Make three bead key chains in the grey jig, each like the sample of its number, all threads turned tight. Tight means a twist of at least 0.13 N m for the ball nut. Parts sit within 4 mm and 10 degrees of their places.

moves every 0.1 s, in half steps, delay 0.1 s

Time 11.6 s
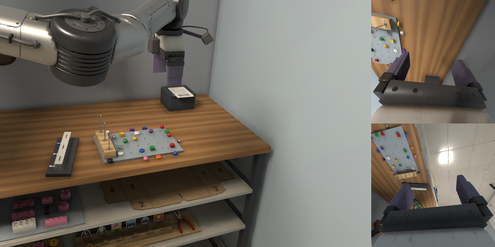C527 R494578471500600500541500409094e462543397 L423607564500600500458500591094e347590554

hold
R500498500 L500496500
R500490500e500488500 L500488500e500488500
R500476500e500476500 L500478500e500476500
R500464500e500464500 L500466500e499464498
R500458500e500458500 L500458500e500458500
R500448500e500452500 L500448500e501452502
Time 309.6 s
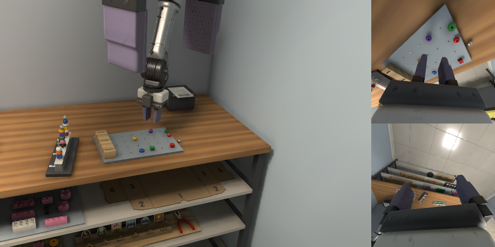C527 R500528338500600500438500421094e419493332 L486639537500600500589500455028e491517565

L565514557500526500500e527490484
L551510542500518500500e521494484
L530506528500512500500e511498491
L513504511e506500496
Le500500500
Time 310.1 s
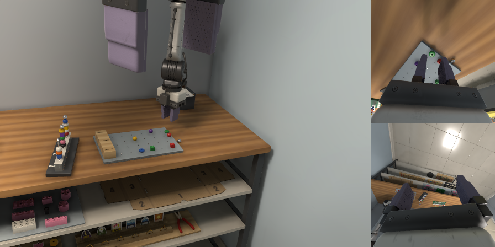C527 R500528338500600500438500421094e419493332 L497642546500600500582500442028e495515562

hold
hold
L498530498
L498558498
L496564496
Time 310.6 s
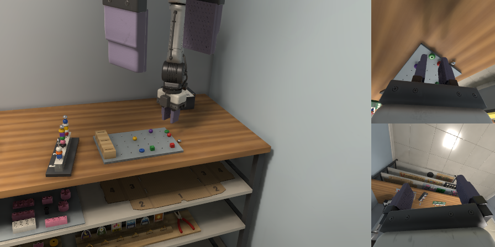C527 R500528338500600500438500421094e419493332 L497648546500600500582500442028e494521559

L500550498
L502528502
hold
hold
hold
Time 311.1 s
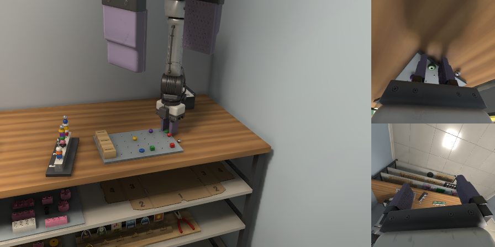C527 R500528338500600500438500421094e419493332 L497654546500600500582500442028e493527555

L500500500500500500472
hold
hold
hold
hold
hold
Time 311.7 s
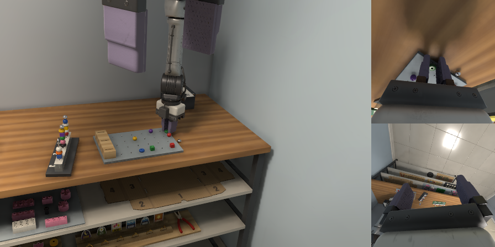C527 R500528338500600500438500421094e419493332 L497654546500600500582500442017e493527555

L498496498
L489476493
L479456484
L459454463
L437466441
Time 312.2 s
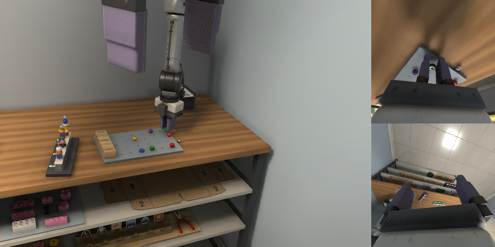C527 R500528338500600500438500421094e419493332 L494648544500600500582500442017e492521560

L424476428
L422480428e484512505
L424480430
L422478430500500500500
L422478430
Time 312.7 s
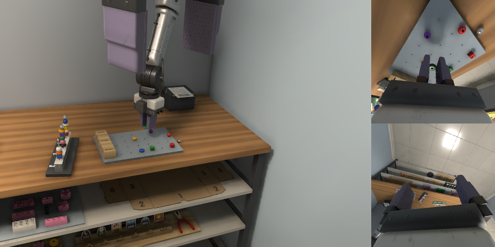C527 R500528338500600500438500421094e419493332 L475642526500600500582500442017e487524562

L422478428
L424480428
L422480430
L422478430
L422478430
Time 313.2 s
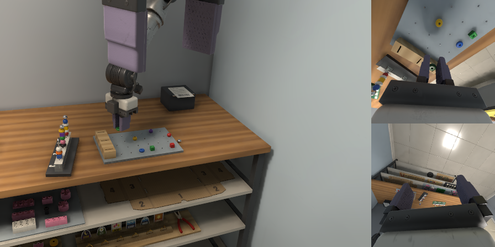C527 R500528338500600500438500421094e419493332 L455636508500600500582500442017e480534559

L424478430
L424478430
L424478430e461550461
L424480430e459550457
L426480432e456548455
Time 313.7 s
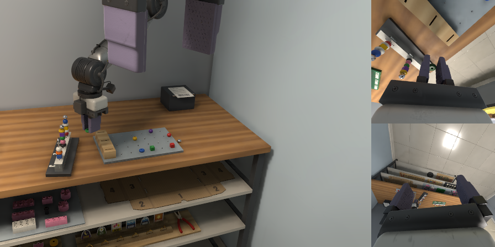C527 R500528338500600500438500421094e419493332 L435630490500600500582500442017e470546551

L433482439
L450490456
L468498470
L483502485
hold
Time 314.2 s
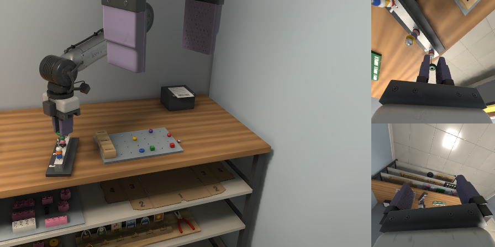C527 R500528338500600500438500421094e419493332 L422628478500600500582500442017e462554543

hold
hold
L500504500
L500508500
L502510502
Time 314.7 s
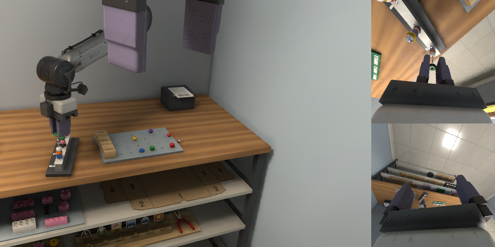C527 R500528338500600500438500421094e419493332 L421629477500600500582500442017e461554543

L502510502
L502510502
L500510500
L500510498
L500512500
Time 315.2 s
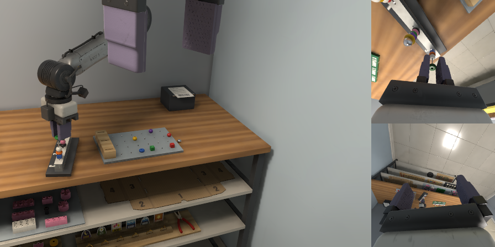C527 R500528338500600500438500421094e419493332 L422631478500600500582500442017e461555542

L500512500
L500510500
L500510500
L500512500
L500512500
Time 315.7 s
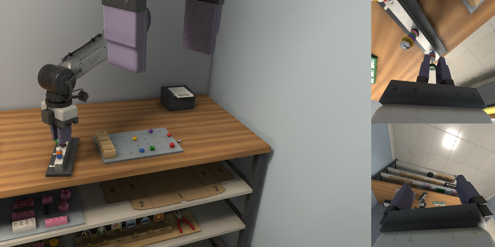C527 R500528338500600500438500421094e419493332 L422634478500600500582500442017e461555541

L500510498
L500510500
L500512500
hold
L500504500
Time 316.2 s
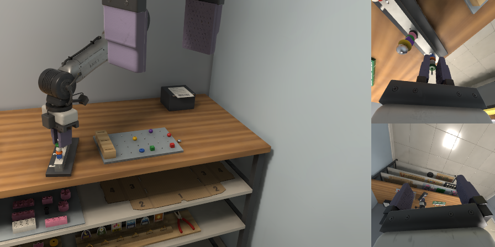C527 R500528338500600500438500421094e419493332 L422637478500600500582500442017e460556541

hold
hold
hold
L500500500500500500511
hold
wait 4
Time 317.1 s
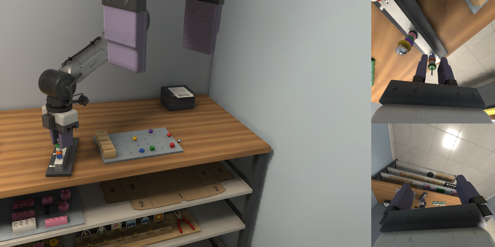C527 R500528338500600500438500421094e419493332 L422637478500600500582500442028e460556541

L513500511500504500500
L539502531500510500500
L566504551500518500500
L585504564500522500500
L590504569500524500500
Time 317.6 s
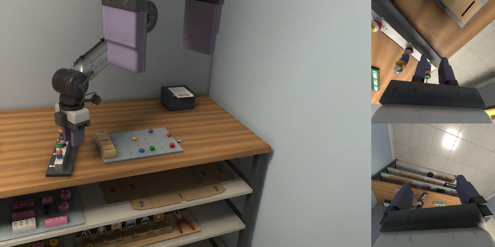C527 R500528338500600500438500421094e419493332 L433638487500600500575500434028e469549546

L592506573500524500500
L592506571500524500500
L592506571500524500500e560442527
L592506571500524500500e556442524
L592506571500524500500e548444520
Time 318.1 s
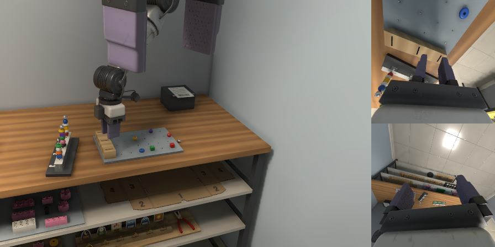C527 R500528338500600500438500421094e419493332 L457639505500600500559500419028e485534555

L590504571500524500500
L592504571500524500500
L592506571500524500500
L592506571500524500500
L588504569500524500500
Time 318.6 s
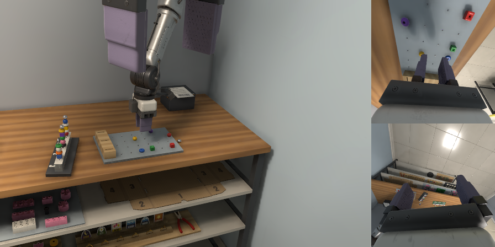C527 R500528338500600500438500421094e419493332 L478640521500600500542500409028e493524558

L583504564500522500500
L570504555500518498500
L553504542500514498500
L532502526500508500500
L515500511
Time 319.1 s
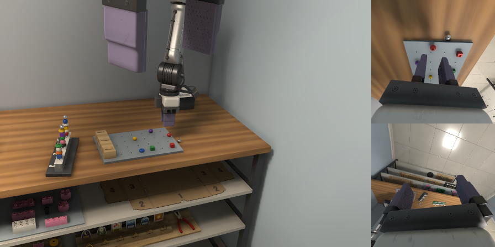C527 R500528338500600500438500421094e419493332 L497641536500600500526500403028e499516558

hold
L498500500
hold
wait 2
L498502498
hold
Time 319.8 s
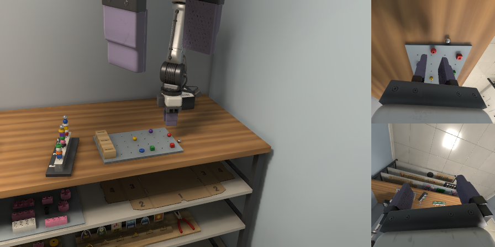C527 R500528338500600500438500421094e419493332 L497641536500600500526500403028e499516557

hold
hold
L502528500
L502556500502502500500
L500564496
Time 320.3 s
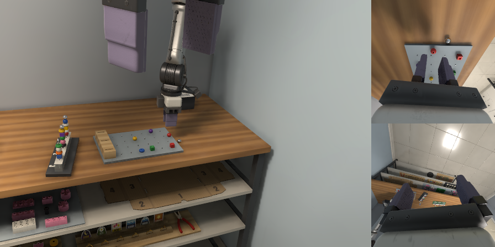C527 R500528338500600500438500421094e419493332 L498645536500600500526500403028e498521554

L500550498500500500500
L502528502
hold
hold
hold
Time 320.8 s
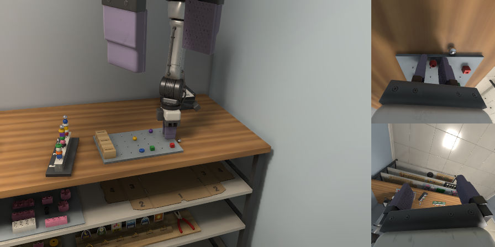C527 R500528338500600500438500421094e419493332 L497654536500600500525500403028e497527550

hold
hold
L500500502
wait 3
L500500500500500500472
hold
hold
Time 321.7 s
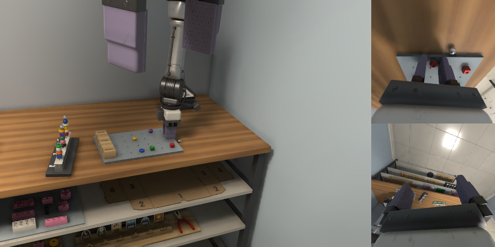C527 R500528338500600500438500421094e419493332 L498654536500600500525500403025e497527550

hold
hold
hold
L498496498
L483482487
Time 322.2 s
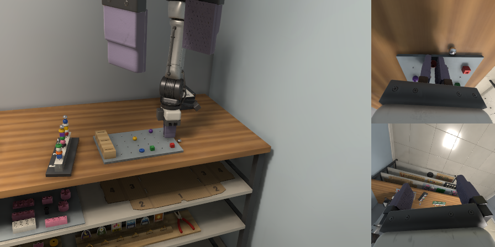C527 R500528338500600500438500421094e419493332 L497654536500600500525500403013e497527550

L466466473
L440462455
L423468440
L412474433
L412474433
